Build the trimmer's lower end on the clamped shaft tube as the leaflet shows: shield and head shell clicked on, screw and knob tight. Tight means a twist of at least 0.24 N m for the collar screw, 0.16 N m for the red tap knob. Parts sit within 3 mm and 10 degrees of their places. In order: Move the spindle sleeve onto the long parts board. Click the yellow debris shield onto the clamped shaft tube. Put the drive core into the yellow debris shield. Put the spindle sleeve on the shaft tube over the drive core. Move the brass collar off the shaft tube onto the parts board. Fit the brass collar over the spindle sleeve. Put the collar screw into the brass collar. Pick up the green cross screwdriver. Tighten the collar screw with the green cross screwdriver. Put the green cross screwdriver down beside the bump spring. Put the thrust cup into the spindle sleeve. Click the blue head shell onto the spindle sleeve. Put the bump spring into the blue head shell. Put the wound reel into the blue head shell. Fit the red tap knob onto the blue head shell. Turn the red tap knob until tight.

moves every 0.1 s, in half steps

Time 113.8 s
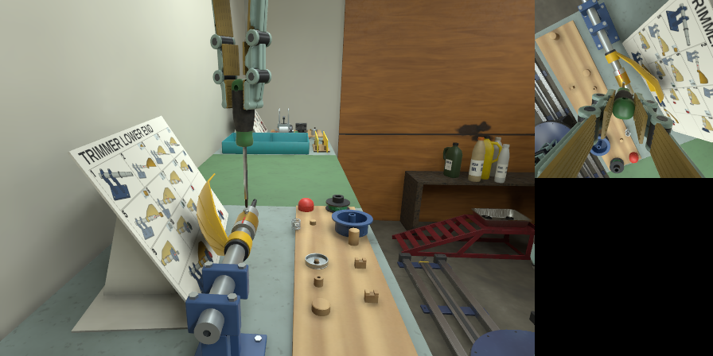C516 R488502380500600500416500554031e598397418

R501498498500420500500
R501498498500420500500
R500500500500422500500
R500500500500422500500
R500500500500420500500
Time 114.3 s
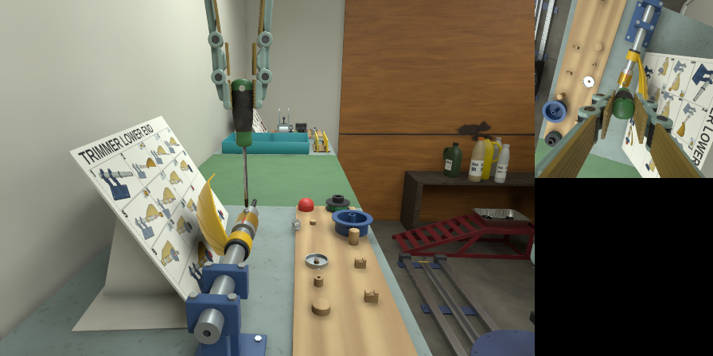C516 R489502380500600500402500480031e598397418

R500498500499420502500
R500500500499432502500
R502500501500462500500
R500500500
hold
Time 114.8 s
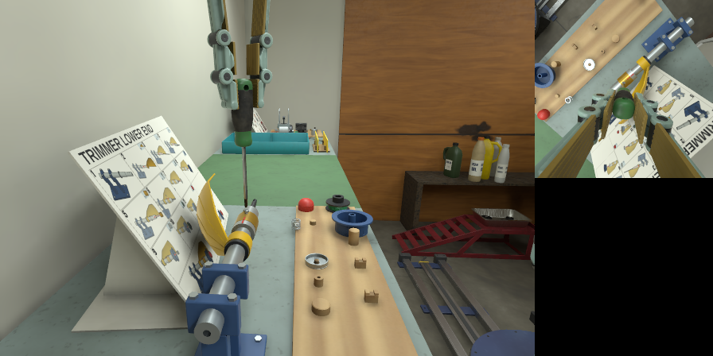C516 R489502380500600500418500443031e599396418

R500500500500500500500
hold
hold
R498502499500502500500
R498508499500506500500
R498514499500506500500
